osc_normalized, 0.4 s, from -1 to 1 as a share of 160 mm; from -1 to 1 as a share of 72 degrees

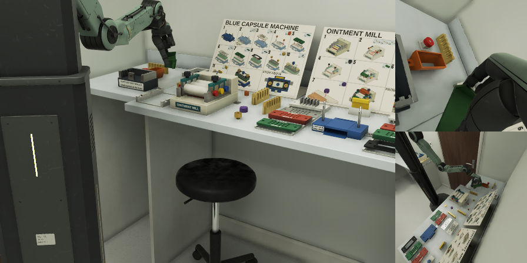R 740 -325 131, 11 -30 -95, 99 -3 12, 71, tips 20 -6 149, 20 115 151, 8 53 79, -14 50 70. Base. Camera -1243 -311 533, 93 -7 -35, -7 -100 -1

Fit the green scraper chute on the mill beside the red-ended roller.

[-0.494, -0.100, 0.259, 0.057, -0.069, 0.194, 0.02, 0.000, 0.030, 0.000, 0.001, -0.035, 0.000, 0.000, 0.006, -0.008, 0.000, 0.004, -0.006, 0.000, 0.000, 0.000]
